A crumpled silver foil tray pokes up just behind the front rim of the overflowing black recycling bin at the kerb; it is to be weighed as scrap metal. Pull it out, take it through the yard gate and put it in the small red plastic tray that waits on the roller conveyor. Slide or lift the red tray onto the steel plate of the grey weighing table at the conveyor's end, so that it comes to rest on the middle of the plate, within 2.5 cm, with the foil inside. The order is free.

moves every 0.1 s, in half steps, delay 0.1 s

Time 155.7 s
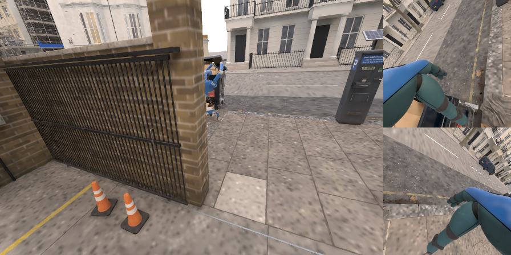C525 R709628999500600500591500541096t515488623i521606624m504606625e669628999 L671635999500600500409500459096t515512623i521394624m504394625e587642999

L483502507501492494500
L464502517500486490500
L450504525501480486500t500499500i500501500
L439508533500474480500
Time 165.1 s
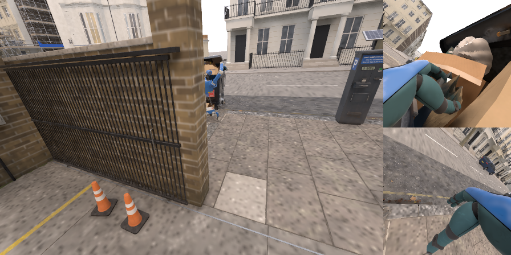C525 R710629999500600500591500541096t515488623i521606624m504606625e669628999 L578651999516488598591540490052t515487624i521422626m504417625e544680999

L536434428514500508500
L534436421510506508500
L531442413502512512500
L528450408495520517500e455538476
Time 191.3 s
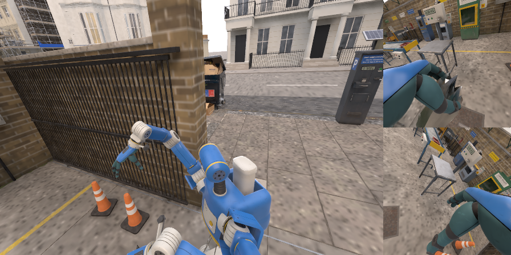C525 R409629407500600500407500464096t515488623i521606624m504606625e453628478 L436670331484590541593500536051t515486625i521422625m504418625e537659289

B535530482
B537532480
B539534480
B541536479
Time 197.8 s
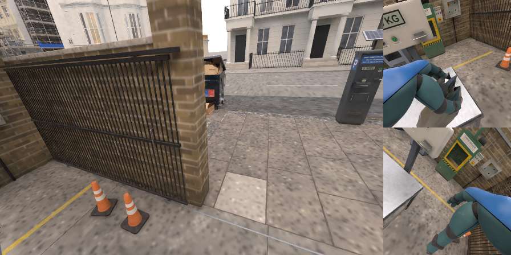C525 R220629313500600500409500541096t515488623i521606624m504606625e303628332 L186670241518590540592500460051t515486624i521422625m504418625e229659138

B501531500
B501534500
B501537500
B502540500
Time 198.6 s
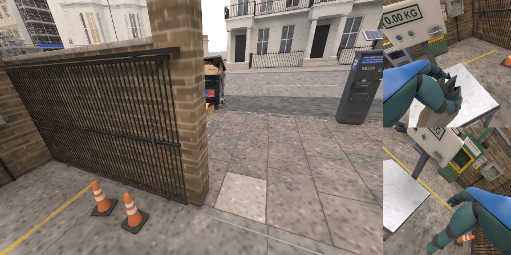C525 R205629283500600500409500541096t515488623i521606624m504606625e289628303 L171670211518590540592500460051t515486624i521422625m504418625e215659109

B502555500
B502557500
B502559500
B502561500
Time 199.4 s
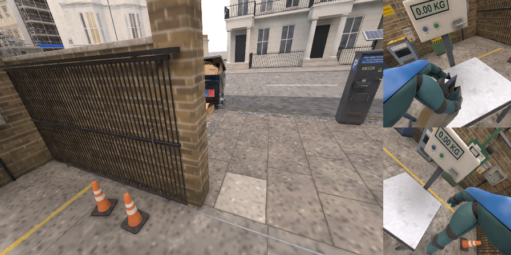C525 R182629236500600500409500541096t515488623i521606624m504606625e266628256 L148670164518590540592500460051t515486624i521422625m504418625e192659062

B503571500
B503571500
B503571501
B503572501
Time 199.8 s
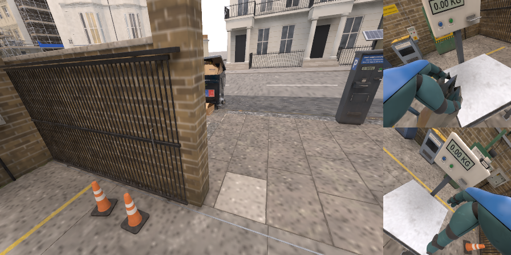C525 R168629208500600500409500541096t515488623i521606624m504606625e252628228 L134670136518590540592500460051t515486624i521422625m504418625e178659034

B503573500
B502574500
B503576500
B503575500
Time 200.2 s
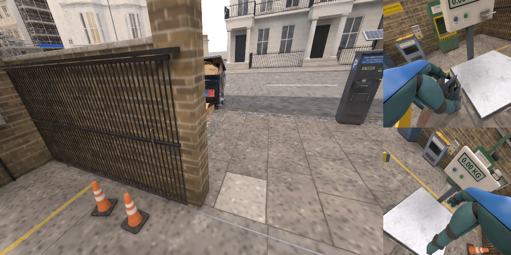C525 R156629182500600500409500540096t515488623i521606624m504606625e237628199 L121670110518590540592500460051t515486624i521422625m504418625e164659005

B503576500
B503575500
B503574500
B503574500
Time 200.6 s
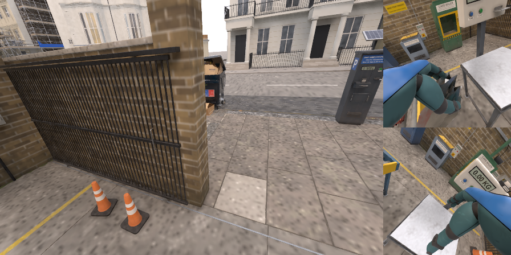C525 R141629152500600500409500540096t515488623i521606624m504606625e223628169 L107670080518590540592500460051t515486624i521422625m504418625e149659000

B503573500
Lt502484498 B503572500
B502572500
B502571500
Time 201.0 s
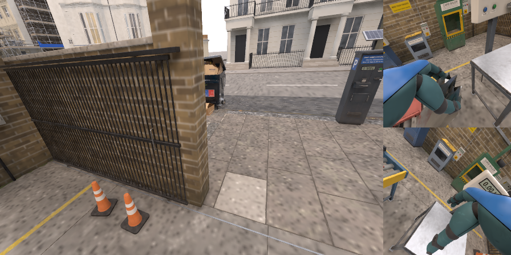C525 R124629119500600500409500540096t515488623i521606624m504606625e208628140 L090670047518590540592500460051t515486624i521422625m504418625e135659000

B503569500
B503567500
B503566500
B502564500
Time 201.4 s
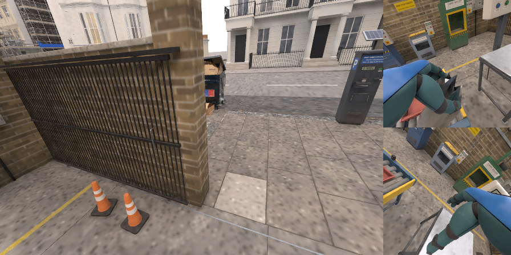C525 R111629091500600500409500540096t515488623i521606624m504606625e195628112 L077670019518590540592500460051t516486624i521422625m504418625e121659000

B502563500
B502560500
B503558500
B502555500
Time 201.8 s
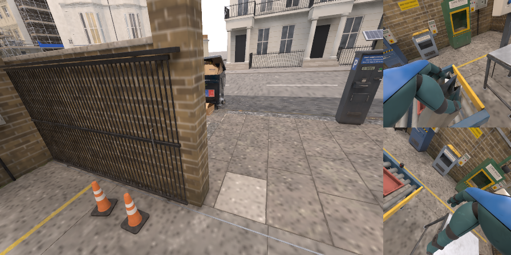C525 R099629066500600500409500540096t515488623i521606624m504606625e182628087 L065670000518590540592500460051t516486624i521422625m504418625e109659000

B502552500
B502550500
B502548500
B501545500
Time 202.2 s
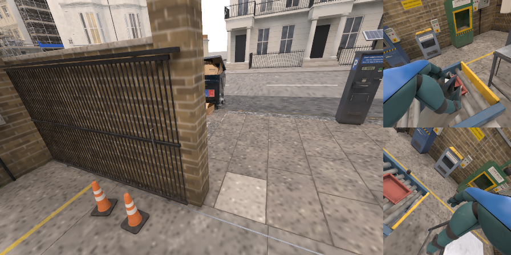C525 R088629045500600500409500540096t515488623i521606624m504606625e172628066 L054670000518590540592500460051t516486624i521422625m504418625e099659000

B501542501
B502538501
B502535500
B501532499
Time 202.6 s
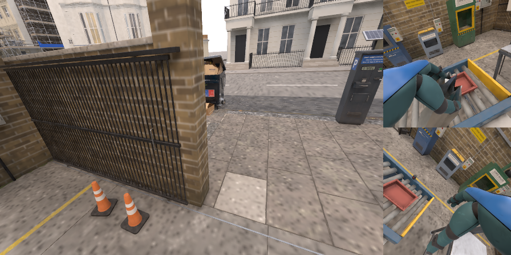C525 R080628027500600500408500540096t515488623i521606624m504606625e164628049 L046670000518590541592500460051t516486624i521422625m504418625e090659000

B501529500
B501525500
B501521500
B501519500
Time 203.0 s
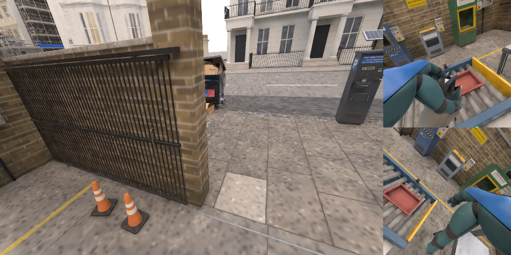C525 R074629016500600500408500540096t515488623i521606624m504606625e158628038 L040670000518590541592500460051t516486624i521422625m504418625e085659000

B501515500
Lt500484498 B500511500
B500507500
B500504500
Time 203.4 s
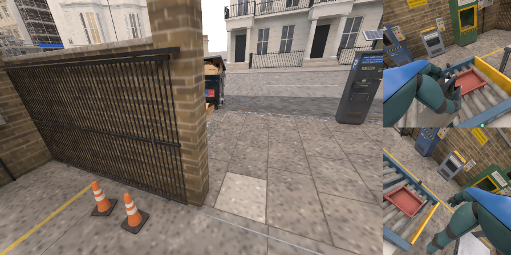C525 R071629010500600500408500540096t515488623i521606624m504606625e155628032 L037670000518590541592500460051t516486624i521422625m504418625e082659000

hold
hold
hold
hold
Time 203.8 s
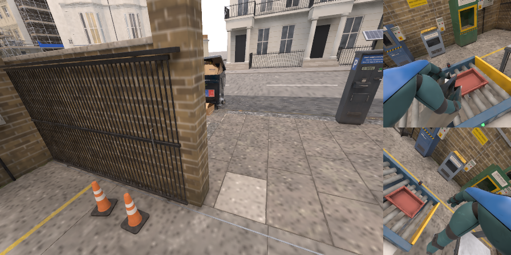C525 R071629009500600500408500540096t515488623i521606624m504606625e155628031 L037670000518590540592500460051t516486624i521422625m504418625e081659000

hold
R499508496500500502500
R495524493501500504500
R486548490503500508500t500506502i500496501m500498500
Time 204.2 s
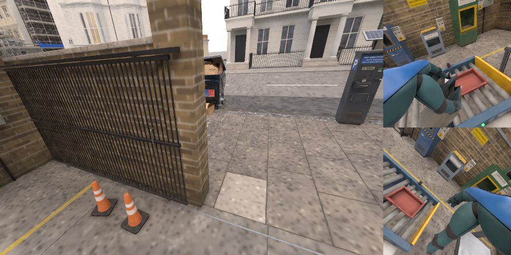C525 R071629009500600500408500540096t515488623i521606624m504606625e155628031 L037670000518590540592500460051t516486624i521422625m504418625e081659000

R477568484506502509500t500504501m500495500
R470588479506502513500t500504501i500496501m500495500
R467596474507502515500t500504501i500495501m500498500e502516522
R467598474507500515500t500515503i500488502m500495501e499512514
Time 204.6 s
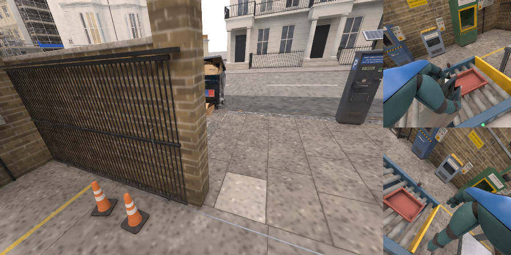C525 R065643006493600504409492541094t515492624i521601625m504602625e155631036 L037670000518590540592500460051t516486624i521422625m504418625e081659000

R469598473505500515500t500504500i500496500m500495500e490512510
R467600474505502515500i500499499e479512508
R465602474507502515500t500496498i500501498m500496499e470512501
R464604472507502515500t500500499i500498499m500495500e462510495
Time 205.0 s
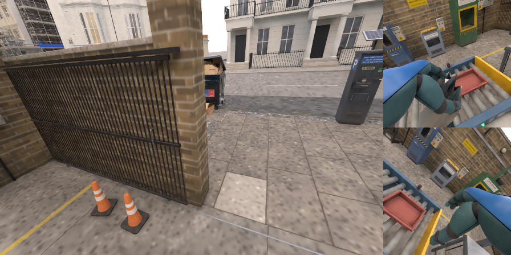C525 R057664001483598508411481541081t515500625i521594626m504597625e154634038 L037670000518590540592500460051t516486624i521422625m504418625e081659000

R464604472507500515500t500503500i500495500m500495500e455512490
R464602472507500515500t500504500m500495500e447512485
R466602472507502515500t500504500i500494500m500495500
R467602474507502515500t500504500m500495500
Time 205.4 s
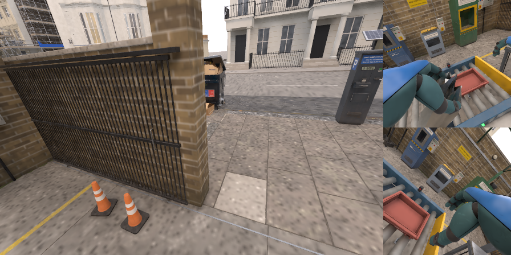C525 R049686000473595514414469541075t515501625i521590625m504591625e144636036 L037670000518590540592500460051t516486624i521422625m504418625e081659000

R465602474507502515500t500504500i500495500m500495500
R465602474505502515500t500504500i500496500m500495500e419534468
R465598474505500515500t500509500i500495500m500495500e420540462
R467598474507500515500t500504500i500496500m500495500e418550460
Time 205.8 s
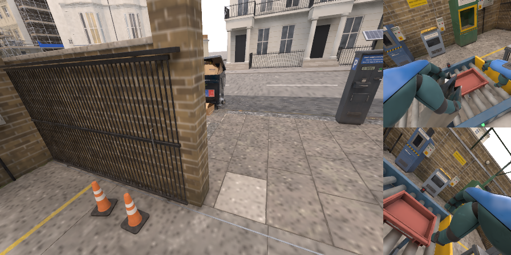C525 R041708000463591519418459540064t515505625i521584625m504585625e129642030 L037670000518590540592500460051t516486624i521422625m504418625e081659000

R467600474507502515500t500504500i500495500m500495500e417560456
R467592477507502515500t500504500i500496500m500495500e425562459
R472582481506500513500m500497500e436562461
R481560485504500509500t500504500e454550470
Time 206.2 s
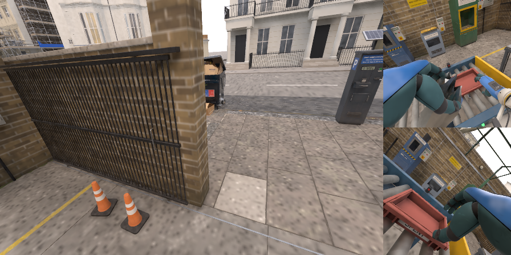C525 R033728000455586524423449539052t515512625i521579625m504579625e112653021 L037670000518590540592500460051t516486624i521422625m504418625e081659000

R490536490501500508500i500497500m500499500
R497516496t500508499i500493499m500497499
Rt500503500i500498500m500499500
Rt500499500i500503500m500501500
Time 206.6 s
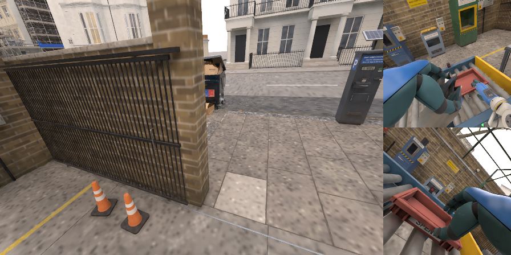C525 R029737000450583525426444538047t515515625i521576625m504577625e106660017 L037670000518590540592500460051t516486624i521422625m504418625e081659000

Rt500497500
hold
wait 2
R504494501
hold
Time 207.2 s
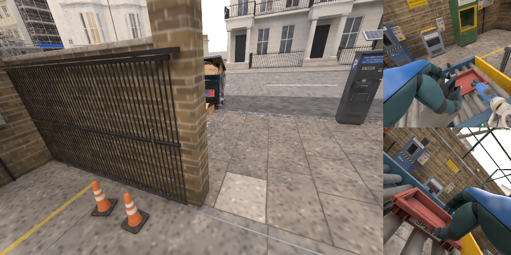C525 R029738000450583525426444538047t515516624i521578625m504578625e106661017 L037670000518590540592500460051t516486624i521422625m504418625e081659000

hold
hold
R499504504 Lt499484498
R493514507
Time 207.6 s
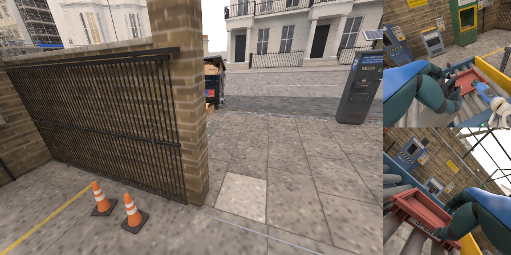C525 R030737000450583525426444538047t515516624i521578625m504578625e106660017 L037670000518590540592500460051t516486624i521422625m504418625e081659000

R484530511
R474542515e482532493
R471550518
R471550518t500505500i500496500m500495500
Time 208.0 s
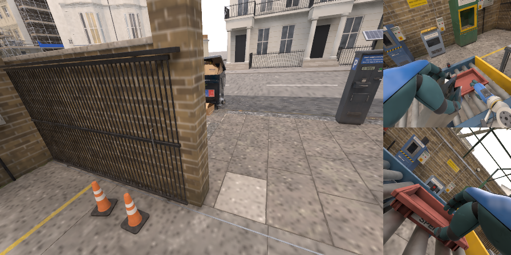C525 R025745000450583525426444538047t515516624i521578625m504578625e104665017 L037670000518590540592500460051t515486624i521422625m504418625e081659000

R475544517
R480536514t500505500i500496500
R487524508t500504500i500496500m500495500
R491514506t500504500i500496500
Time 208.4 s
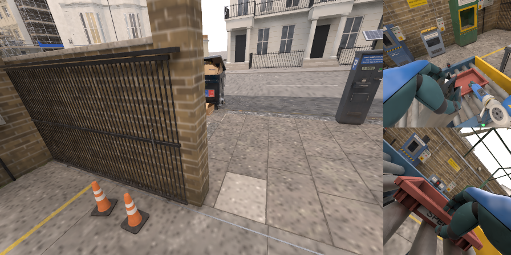C525 R020754000450583525426444538037t516521624i521573625m504573625e100673017 L037670000518590540592500460051t515486624i521422625m504418625e081659000

Ri500496500m500496500 Lt502484498
Rt500504500i500496500m500496500
Rt500504500i500496500m500496500
R502496502500502500500t499504500i500496500m500496500
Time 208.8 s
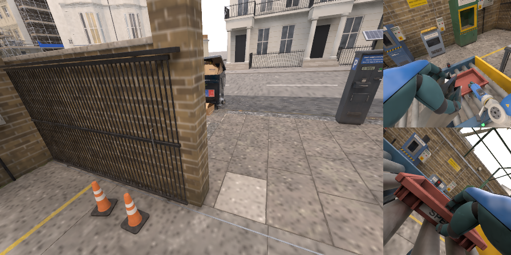C525 R019755000450583525426444538028t516525624i521568625m504567625e100675017 L037670000518590540592500460051t515487624i521422625m504418625e081659000

Rt499504500i500496500m500496500
Rt500504500i500496500m500496500
Rt500504500i500496500m500495500
Rt500504500i500496500m500495500
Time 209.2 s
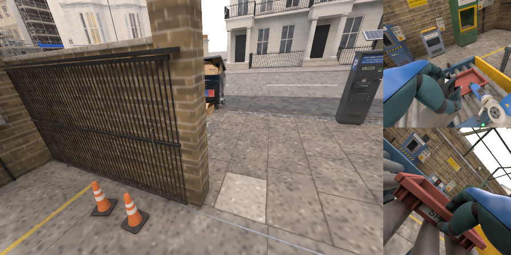C525 R018755000450583526426444538018t515530624i521563625m504562625e100675017 L037670000518590540592500460051t516487624i521422625m504418625e081659000

Rt500504500i500496500m500495500
Rt500504500i500496500m500495500
Rt500504500i500496500m500495500
Rt499500500i500496500m500501500
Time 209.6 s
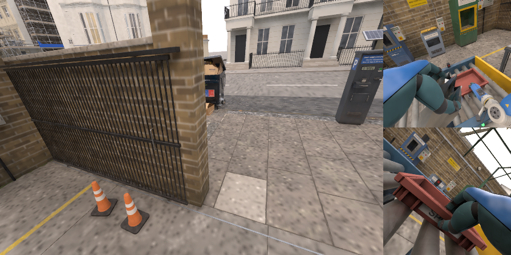C525 R018755000450583526426444538009t515534625i521559625m504557626e100675017 L037670000518590540592500460051t515487624i521422625m504418625e081659000

Rt500501499i501500500m500499499
Rt501510497i500495498m500496498
Rt502519494i499490496m500493497
Rt503524491i499486494m500491496
hold
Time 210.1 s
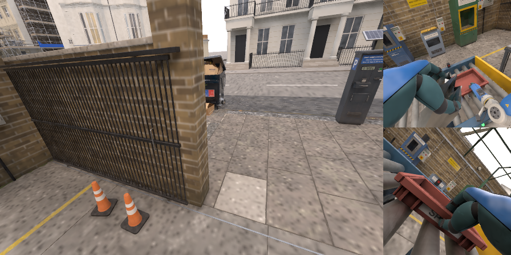C525 R019755000451583526426444538005t515536624i521556625m504556625e100675017 L037670000518590540592500460051t516487624i521422625m504418625e081659000

R504490501e501490496
R504480499
R502460500
R502436502
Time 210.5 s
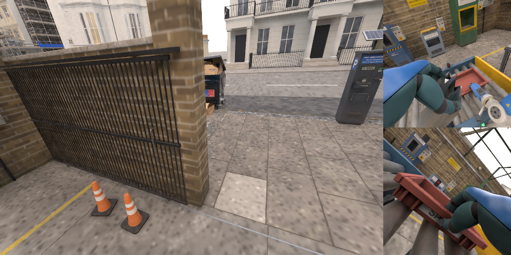C525 R019754000451583525426445538004t515537624i522555624m504556625e100674016 L037670000518590540592500460051t516487624i521422625m504418625e081659000

R502416502e521448506
R504408499e525442504
R504408499e527446503
R504414499e527452505
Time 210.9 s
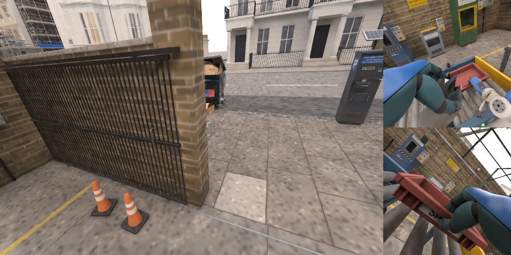C525 R019738000451583526426445538004t515537624i522555624m504556625e104664018 L037670000518590540592500460051t516487624i521422625m504418625e081659000

R502428502e523462504
R502446502e516474501
R504468499500500502500
hold
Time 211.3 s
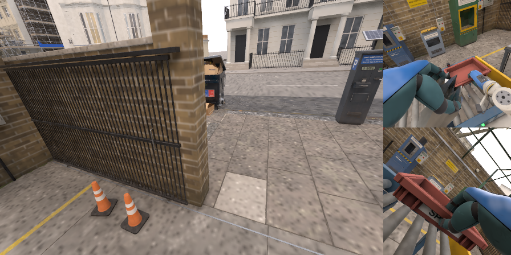C525 R019726000451583525426445538004t515537624i522555624m504556625e109656019 L037670000518590540592500460051t516487624i521422625m504418625e081659000

R502494502
hold
hold
hold
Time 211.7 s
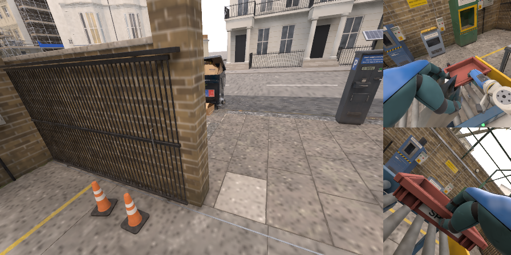C525 R019724000451583526426444538004t515537624i522555624m504556625e110655019 L037670000518590540592500460051t516487624i521422625m504418625e081659000

B500498500
B500493500
B500488500
R507494507500500502500 B500484500
R507494507m501491495 B500479500
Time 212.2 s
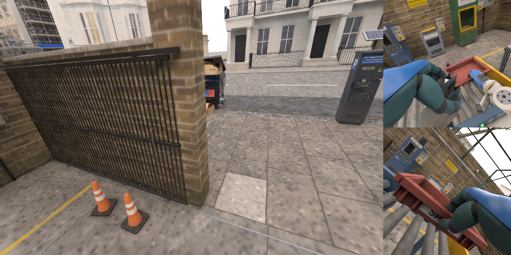C525 R019724000451583526426444538004t515537624i522555624m504556625e111655022 L037670000518590541592500460051t516487624i521422625m504418625e082659000

B500474500
B500470500
B500467499
B500462499
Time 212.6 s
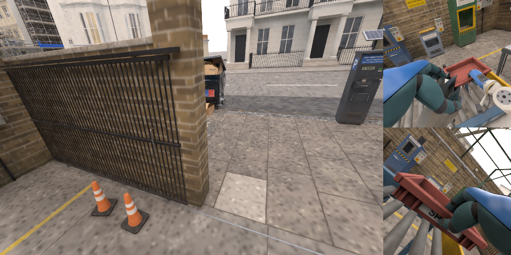C525 R024724000450583526426444538004t515537624i522555624m505556625e116655032 L041670000518590540592500460051t516487624i521422625m504418625e087659000

B500458500
B500454500
R505496503 B499451499
B499448499
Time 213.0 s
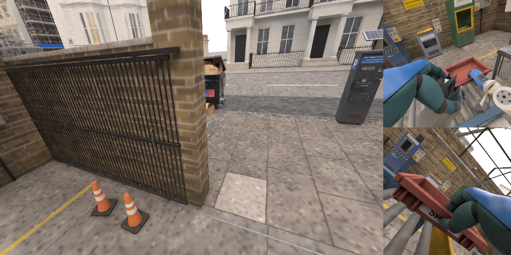C525 R032724016450583526426444538004t515537624i522555624m505556625e123655049 L049670000518590541592500460051t516487624i521422625m504418625e094659000

B500443500
B500441500
B500439499
B500436499
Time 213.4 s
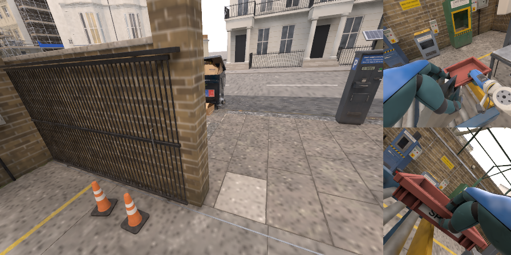C525 R042724039450583526427444538004t515537624i522555624m505556625e134655071 L060670000518590540591500460051t516487624i521422625m504418625e104659000

B500434500
B500431500
B500430499
B499429499
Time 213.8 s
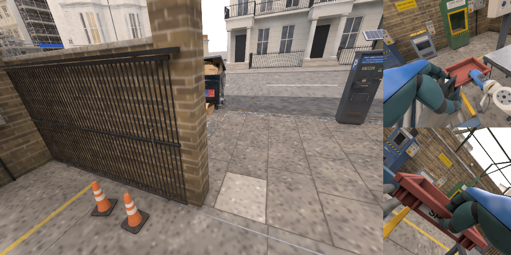C525 R054724066451583526427444538004t515537624i522555624m505556625e146655098 L072670016518590540591500459051t516487624i521422625m504418625e116659000

B499428499
B500427499
B500426499
B500426500
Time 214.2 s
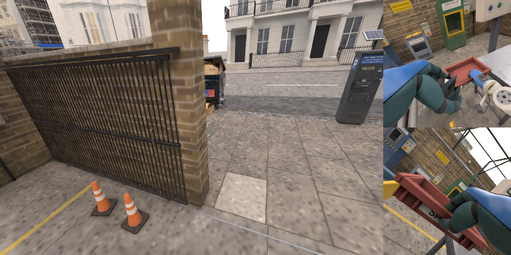C525 R066724092451583526427444539004t515537624i522555624m505556625e159655127 L084670042518590540591500459051t516487624i521422625m504418625e129659000

B500427500
B500427499
B499427499
B499429499
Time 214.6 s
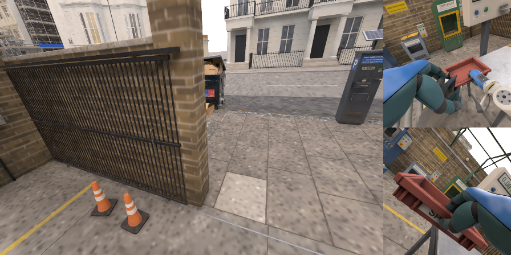C525 R081724126451583526427444539004t515537624i522555624m505556625e173655157 L099670076518590540591500459051t516487624i521422625m504418625e142659000

B500431499
B500431499
B500432500
B500435500
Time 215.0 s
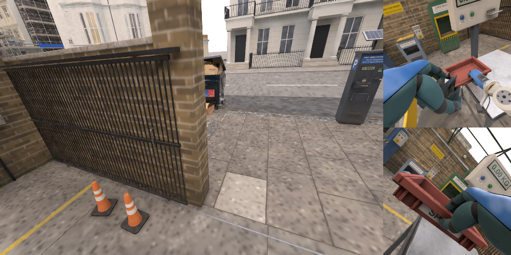C525 R095724155451583526427444539004t515537624i522555624m505556625e186655185 L112670104518590540591500459051t516487624i521422625m504418625e155659003

B500438499
B499441499
Rt504522491i498489496m500490496 B499444500
B500447500
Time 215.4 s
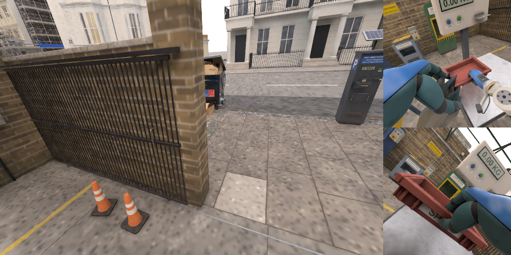C525 R107724181451583526427444539004t515537624i522555624m505556625e198655211 L124670130518590540591500459051t516487624i521422625m504418625e167659029

B500449499
B500453499
B500458500
B500461500
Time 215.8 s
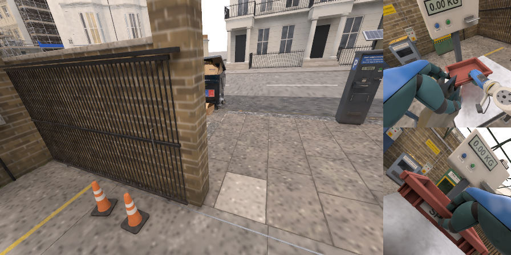C525 R116724201451583526427444539004t517537624i520556625m505555625e208655231 L133670151518590540591500458051t516487624i521422625m504418625e176659049

B500466499
B500470499
B500474500
B500478500
